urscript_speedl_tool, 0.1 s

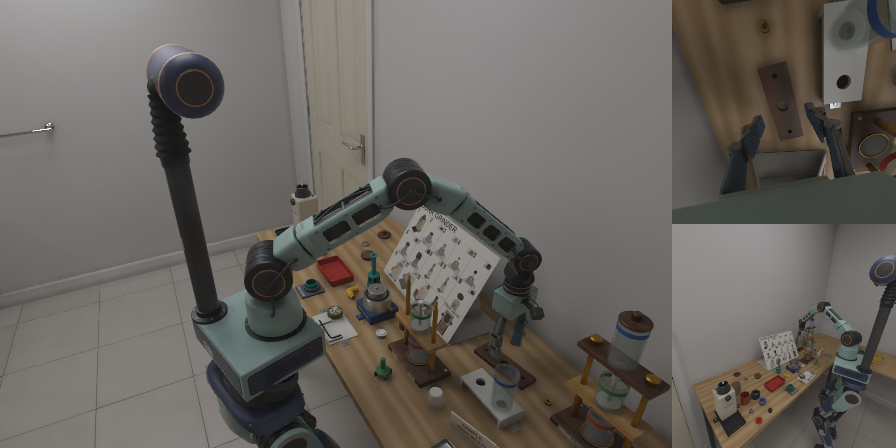R 414 877 912, 0 100 -1, -85 -1 -53, 72. Base. Camera 1737, -2 47 88, 100 5 0

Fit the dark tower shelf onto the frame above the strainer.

speedl(in_tool([0.001, 0.001, 0.009, 0.00, 0.00, 0.00]), a=5)
rq_move(122)
set_base([0.000, 0.000, 0.00])
